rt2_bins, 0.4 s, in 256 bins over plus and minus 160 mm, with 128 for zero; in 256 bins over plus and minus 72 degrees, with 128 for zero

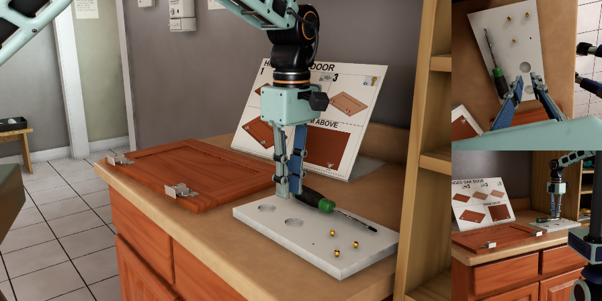R 584 26 89, -1 -1 -100, -89 -45 1, 22. Base. Camera 319 -657 378, 20 93 -29, 98 -22 -3

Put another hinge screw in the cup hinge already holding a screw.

0 162 76 110 128 128 128 214 128 128 128
